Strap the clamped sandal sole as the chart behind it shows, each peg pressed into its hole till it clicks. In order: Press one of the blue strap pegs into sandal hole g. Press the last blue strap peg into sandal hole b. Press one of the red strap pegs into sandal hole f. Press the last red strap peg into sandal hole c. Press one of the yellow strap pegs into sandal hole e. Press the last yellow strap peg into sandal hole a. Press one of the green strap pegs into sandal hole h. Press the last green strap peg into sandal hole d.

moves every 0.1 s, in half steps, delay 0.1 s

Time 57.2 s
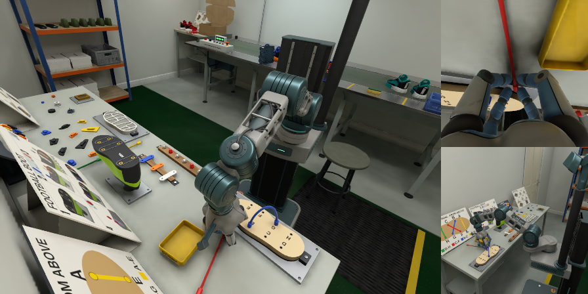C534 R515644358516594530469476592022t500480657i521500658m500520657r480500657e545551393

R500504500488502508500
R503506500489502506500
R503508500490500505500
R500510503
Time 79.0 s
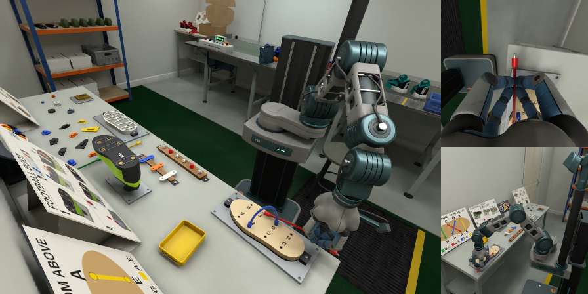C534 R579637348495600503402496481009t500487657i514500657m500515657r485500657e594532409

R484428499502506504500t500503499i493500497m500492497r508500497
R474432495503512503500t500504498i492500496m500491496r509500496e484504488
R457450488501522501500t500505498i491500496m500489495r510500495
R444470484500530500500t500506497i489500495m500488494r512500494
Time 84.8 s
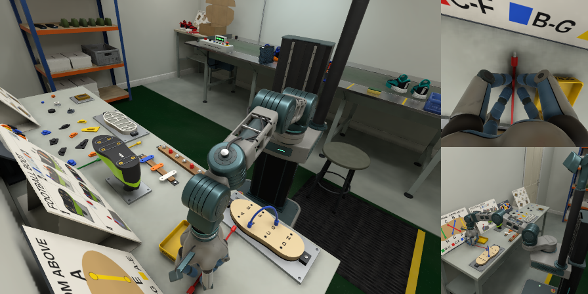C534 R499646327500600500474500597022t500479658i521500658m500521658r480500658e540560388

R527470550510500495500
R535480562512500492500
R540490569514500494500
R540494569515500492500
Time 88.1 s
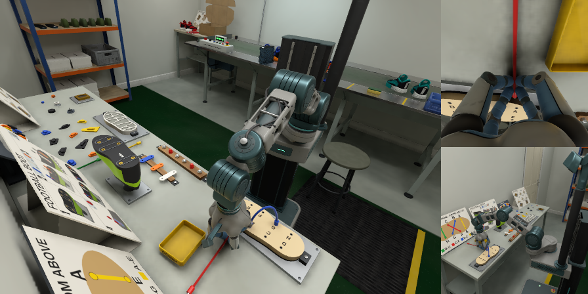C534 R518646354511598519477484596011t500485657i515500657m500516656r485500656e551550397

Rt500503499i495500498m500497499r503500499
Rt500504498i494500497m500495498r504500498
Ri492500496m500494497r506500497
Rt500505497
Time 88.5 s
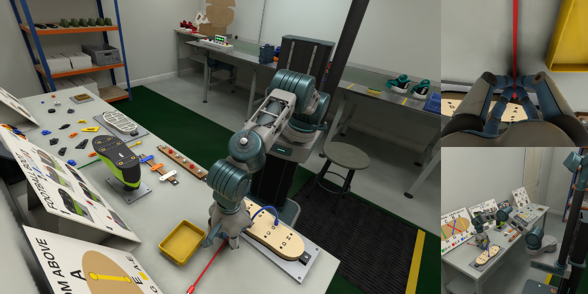C534 R518646354511598519477484596010t500485657i515500657m500515656r485500656e551550397

Rt500503498i495500497m500496498r503500498
Rt500498499i501500499m500502500r498500500
Rt500495500i505500500m500505501r495500501
Rt500494501i505500501m500506502r494500502
Rt500495501i505500501m500507502r493500502
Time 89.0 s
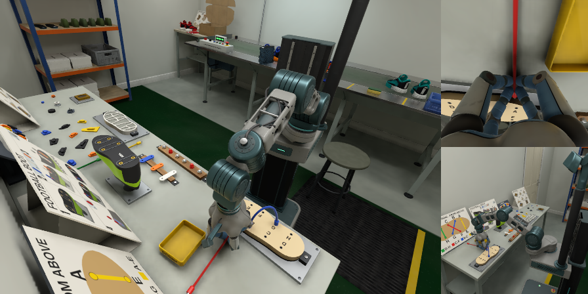C534 R518646354511597519477484596013t500483656i517500657m500515656r484500656e551550396

Rt500498501i502500501r495500502
R503502503496500502500m500505501
R502504504493500505500t500501500m500503501r499500501
R502502504m500499500
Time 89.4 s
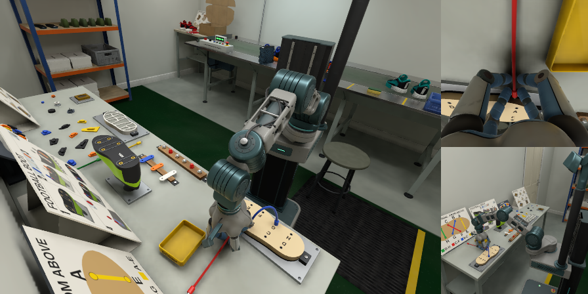C534 R518647354511598518477485596024t500479658i521500658m500522658r478500658e552550397

Rr501500500
hold
Rt500505500i494500500m500494500r506500500
Rm500499500r501500500
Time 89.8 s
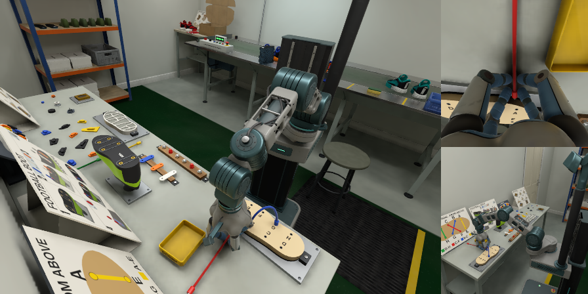C534 R518647354510598516477486596023t500479658i521500658m500522658r479500658e553549398

Rt500505500i494500500
Rt500503498i495500497m500493497r507500497
Rt500506497i491500495m500487495r512500495
Rt500509495i487500493m500483493r517500493
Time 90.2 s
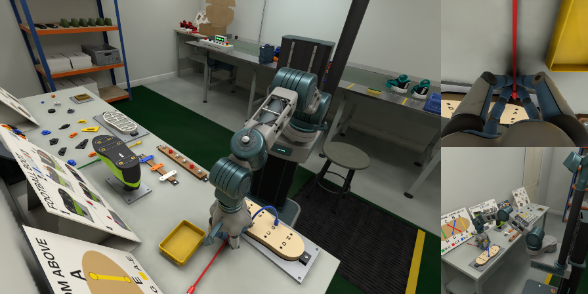C534 R518647354510598516477486596018t500484658i516500658m500521658r480500658e553549398

Rt500507497i489500495m500487495r512500495
Rt500504498i494500497m500494497r506500497
Rt500503499m500495498r506500498
Ri495500498r505500498
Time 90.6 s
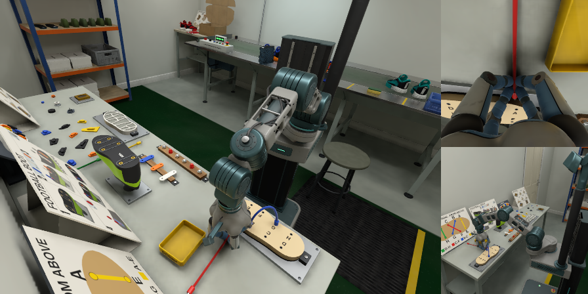C534 R518647354510598516477486596011t500485657i515500657m500516657r485500657e552549398

hold
hold
R503488503499500499500
R503472503496498499500
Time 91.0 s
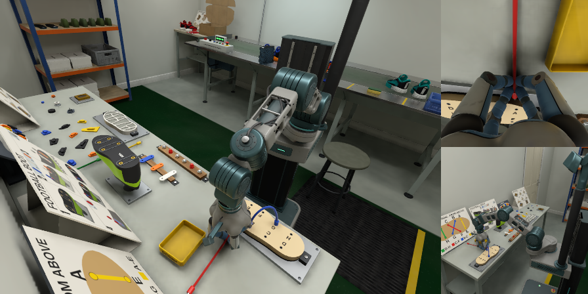C534 R518646354510598516477486596012t500485657i515500657m500516657r485500657e553549398

R503464506487494499500i494500497m500494497r506500497
R503460506480490498500m500495498r505500498
R502458507474488495500t500504498i493500497m500493497r507500497
R500456506469484496500i492500496m500492496r508500496
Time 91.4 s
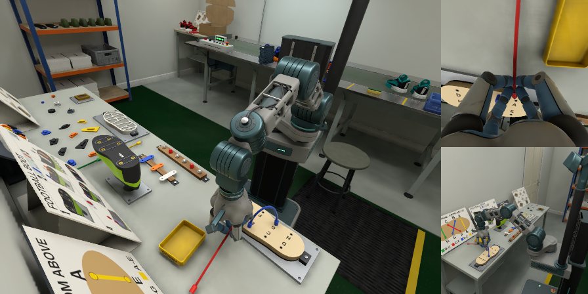C534 R518639354510599506472497596012t500485657i515500657m500516657r485500657e554544403

R502454507466484496500t500506498i491500496m500491496r509500496
R503454508466484496500t500506497i490500495m500490495r510500495
R505458510466482496500t500507496i488500494m500489494r511500494
R508464512466482496500t500508496m500488494r512500494
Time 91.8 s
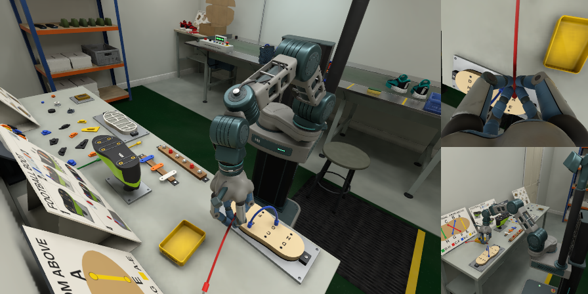C534 R518629354513598484460520590011t500485657i515500657m500516657r485500657e556535414

R512470517466484496500
R516474521465484497500
R521480525465484500500
R525486529465484500500
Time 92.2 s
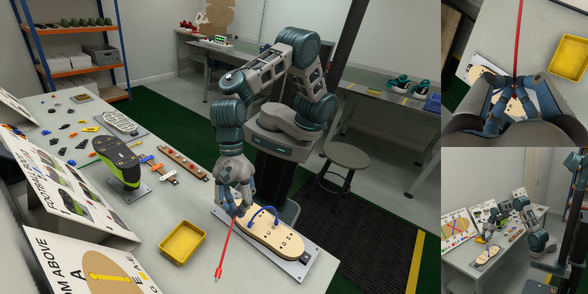C534 R521622357517591461450542576010t500485657i515500657m500515657r485500657e557530425

R530492533465486503500e494508533
R533496536465486503500
R538498538465486503500
R535502538465486503500
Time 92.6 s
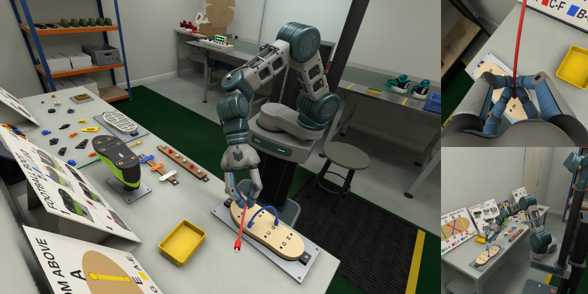C534 R527620362520580444442556559010t500485657i514500657m500515657r485500657e560528435

R538506538466486504500
R538504538466486504500
R535502535465486506500e453524516
R532504530463488507500e445524512
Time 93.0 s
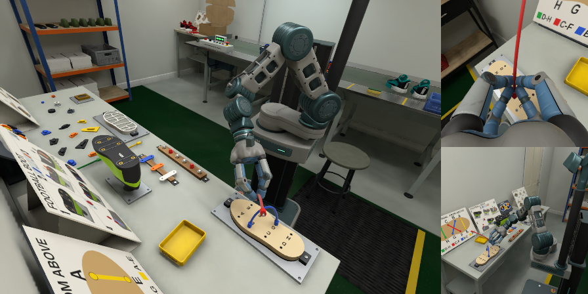C534 R534620369524564427435566537010t500485657i514500657m500515657r485500657e558529444

R529504524463490507500e438530511
R529504522463492507500e434538512
R526506519465492508500e430548511
R525512515469492507500e430556508
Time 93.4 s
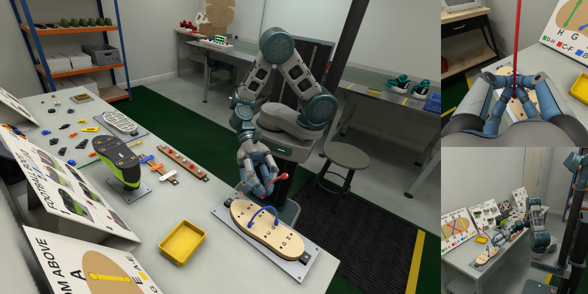C534 R541620373526544414429569514010t500485657i514500657m500515657r485500657e548534450

R519530504479494505500e430560496
R514548494e431558477
R508546491497498500500
R504534498
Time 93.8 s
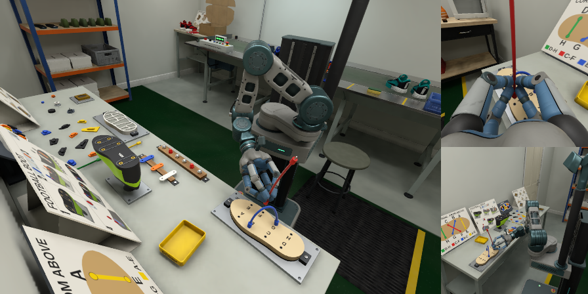C534 R545625374527531409426567500010t500485657i514500657m500515657r485500657e535545452

R504516504t500506497i490500495m500490495r510500495
R503506503t500504498i494500497m500494497r506500497
Rt500503499i495500498m500496498r505500498
hold
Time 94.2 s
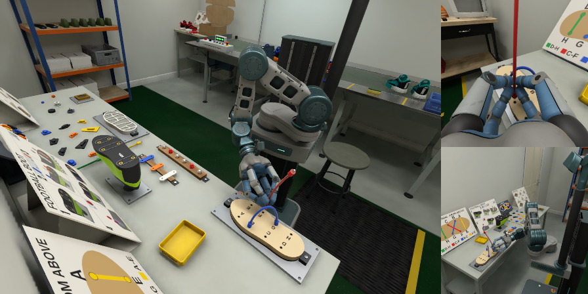C534 R545629373528530409426567500010t500485657i514500657m500515657r485500657e532549452

hold
Rm500495498
hold
hold
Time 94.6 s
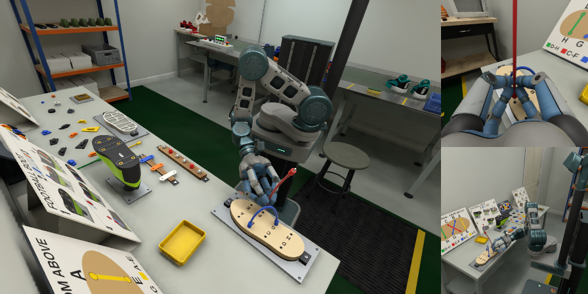C534 R545629373528531409426567500010t500485657i515500657m500515657r485500657e532549452

hold
hold
hold
hold
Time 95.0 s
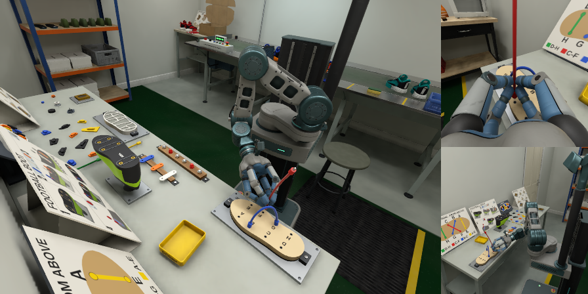C534 R545629373528531409426567500010t500485657i515500657m500515657r485500657e532549452

R500508506
R498516509e475518488
R499516507e470516488
R502514504e474516481
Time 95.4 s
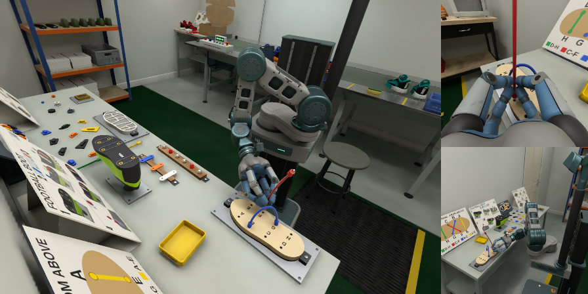C534 R544631374528531409426567500010t500485657i515500657m500515657r485500657e531550453

R503510500
R504508498
R503508500
R504508501
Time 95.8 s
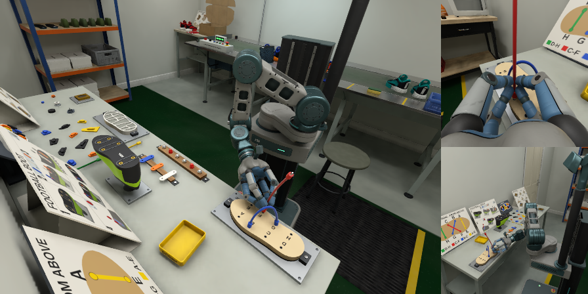C534 R544633373528531409426567500010t500485657i515500657m500515657r485500657e528552452

R503508503
R500510506i494500497
R499512507t500505498i493500497m500493497r507500497
R499514510t500505497i491500496m500492496r508500496
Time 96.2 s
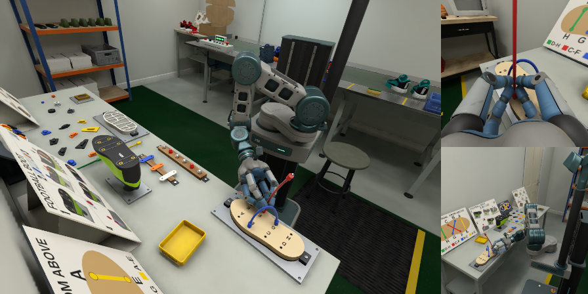C534 R545634373528530409426567499010t500485657i515500657m500515657r485500657e528553452

R500518508t500506497i490500495m500491495r509500495
R499522507t500507497i489500495m500490495r511500495
R500524506t500508496i488500494m500489494r512500494
R500522506
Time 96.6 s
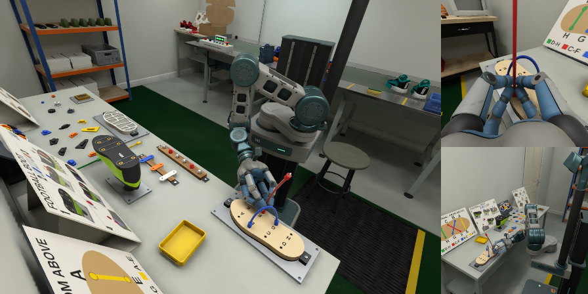C534 R544635374528530409426567499010t500485657i514500657m500515657r486500657e527555453

hold
R502520504
hold
hold
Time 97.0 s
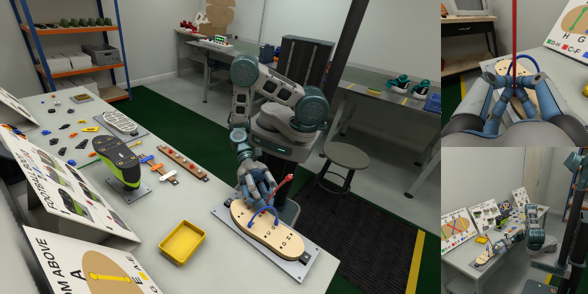C534 R544636374528529409425566499010t500485657i514500657m500514657r486500657e526556454

R500514503
R501510501t500506497i490500495m500491496r509500496
R501504501t500505498i492500497m500493497r507500497
R501498501t500504498i494500497m500495497r506500497
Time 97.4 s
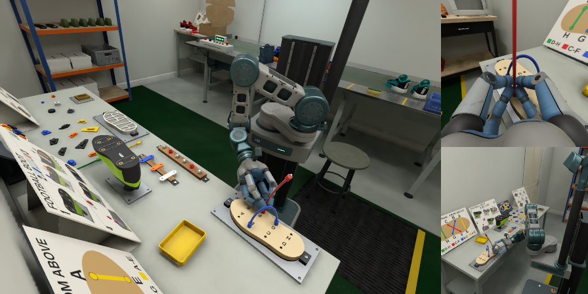C534 R544636374528530409426567499010t500485657i514500657m500515657r486500657e526555454

R503494500t500503499i495500498m500495498r505500498
R503492500m500496498r504500498
Ri496500498
R503496503t500502499
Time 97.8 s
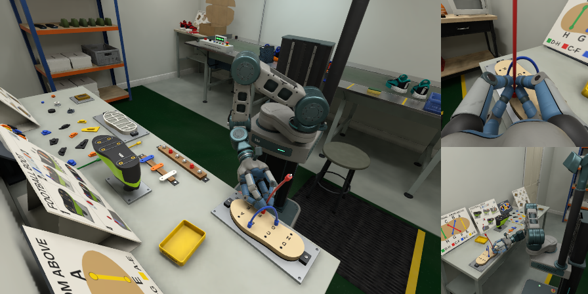C534 R544635374528531409426567500011t500485657i515500657m500515657r485500657e527553453

Rm500497498r504500498
Ri496500498
hold
Rm500497499r504500499
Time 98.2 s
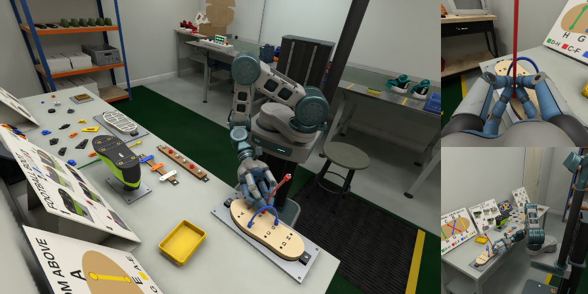C534 R544635374528531409426567500011t500486657i515500657m500515657r485500657e527553453

hold
hold
hold
Rt500501500i497500499m500498499r502500499
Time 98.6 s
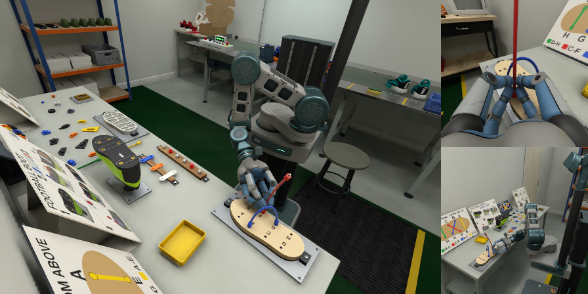C534 R544634374528531409426567500011t500486657i515500657m500515657r485500658e527553453

Rt500498500i501500499m500501499r499500499
Rt500494501i505500500m500505500r495500500
Rt500493500i506500500m500506500r494500500
Rt500493500i507500500r494500500
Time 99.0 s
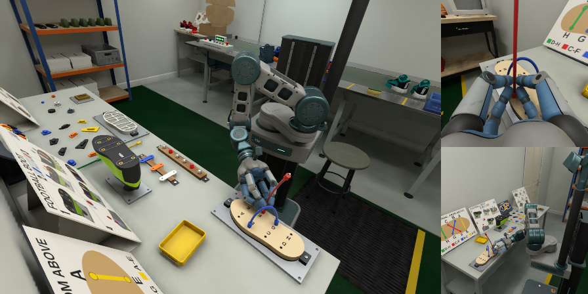C534 R544634374528531409426567500014t500484657i516500657m500517657r483500657e527553453

R502502504t500497500i504500500r497500500
Rr499500500
hold
R502500507504500501500t500501500i499500500
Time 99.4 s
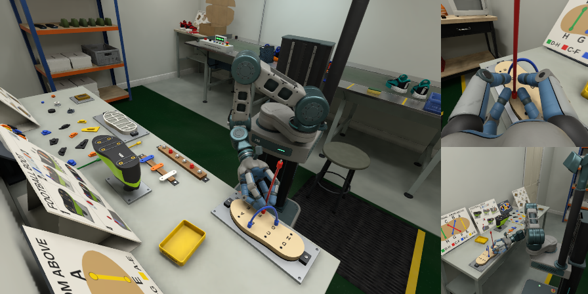C534 R544634374528531409426567500025t500478657i522500657m500522657r478500658e527553453

R499494513509500502500
R498482520513500504500
R495472523517500508500
R494462527522498512500
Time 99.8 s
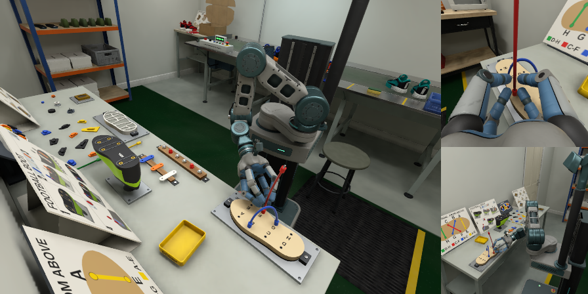C534 R544632376527536411425566504024t500479657i521500657m500522657r478500658e531547453

R494452527523498513500
R494440527522496518500
R495428526523494522500
R497420524524492525500
